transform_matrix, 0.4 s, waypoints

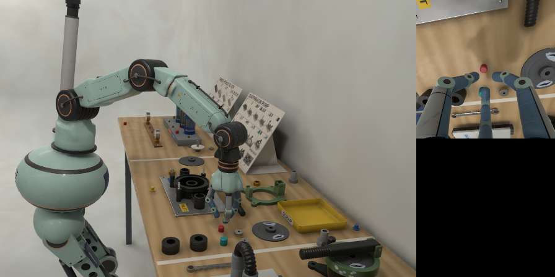R 398 -517 59, -1 1 -100, 78 -62 -1, 28, tips 0 -22 146, 19 11 147, -19 11 146. Base. Camera 28 -1544 641, 27 91 -30, 96 -27 5
matrix: 0.621 0.783 -0.007 0.398 0.783 -0.621 0.008 -0.517 0.002 -0.010 -1.000 0.059; gripper: 0.028; thumb: 0.000 -0.022 0.146; index: 0.019 0.011 0.147; middle: -0.019 0.011 0.146
base: 0.000 0.000 0.000

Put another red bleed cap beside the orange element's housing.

matrix: 0.621 0.784 -0.006 0.394 0.784 -0.621 0.007 -0.510 0.002 -0.009 -1.000 0.019; index: 0.019 0.011 0.146
